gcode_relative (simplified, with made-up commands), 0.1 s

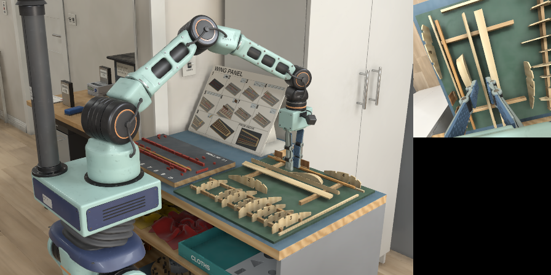R 646 -68 71, 0 0 -100, -100 -1 0, 23. Base. Camera -592 -1081 701, 62 72 -33, 76 -65 -1

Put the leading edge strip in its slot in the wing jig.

G91 G1 X-0.6 Y-0.4 Z-7.5
